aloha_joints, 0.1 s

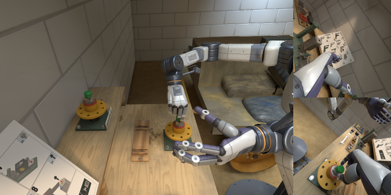R joints 79 39 -76 89 109 -72 -51, 537 -92 152, 0 0 -100, -14 99 0, 17, tips 15 25 125, 15 70 126, 7 43 74, -10 40 66, -22 39 59. L joints 24 24 -15 137 -12 -71 134, 566 208 370, 86 -49 15, -51 -84 15, 96, tips 15 12 123, 21 -106 124, 4 -106 125, -13 -107 122, -28 -104 102. Torso joints 665. Base. Camera 647 511 658, 4 -83 -56, -100 -2 -4
[0.420, 0.418, -0.267, 2.396, -0.210, -1.238, 2.337, 1.00, 0.015, 0.012, 0.123, 0.021, -0.106, 0.124, 0.004, -0.106, 0.125, -0.013, -0.107, 0.122, -0.028, -0.104, 0.102, 1.373, 0.673, -1.335, 1.560, 1.908, -1.256, -0.898, 0.18, 0.015, 0.025, 0.125, 0.015, 0.070, 0.126, 0.007, 0.043, 0.074, -0.010, 0.040, 0.066, -0.022, 0.039, 0.059, 0.665, 0.000, 0.000, 0.000]

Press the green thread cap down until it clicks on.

[0.420, 0.418, -0.266, 2.396, -0.210, -1.237, 2.337, 1.00, 0.015, 0.012, 0.123, 0.021, -0.106, 0.124, 0.004, -0.106, 0.125, -0.013, -0.107, 0.122, -0.028, -0.104, 0.102, 1.373, 0.673, -1.335, 1.560, 1.908, -1.256, -0.898, 0.10, 0.015, 0.029, 0.125, 0.015, 0.063, 0.125, 0.007, 0.043, 0.075, -0.010, 0.040, 0.066, -0.022, 0.039, 0.059, 0.665, 0.000, 0.000, -0.001]
